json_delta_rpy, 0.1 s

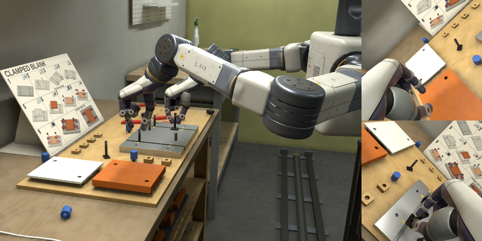R 533 -27 122, 5 1 -100, 100 5 5, 0, tips 15 38 124, 16 57 124, 7 45 64, -10 42 57, -22 41 52. L 622 207 176, 1 0 -100, -94 34 -1, 9, tips 15 -30 125, 15 -64 125, 6 -43 74, -10 -40 66, -21 -39 60. Base. Camera 493 1222 494, 2 -96 -29, -100 -3 3

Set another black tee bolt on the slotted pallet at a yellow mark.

{"right": {"position": {"x": -13.0, "y": -0.1, "z": -7.2}, "rotation": {"roll": 0.0, "pitch": -0.1, "yaw": -0.3}}, "left": {"grip": 0.10}}
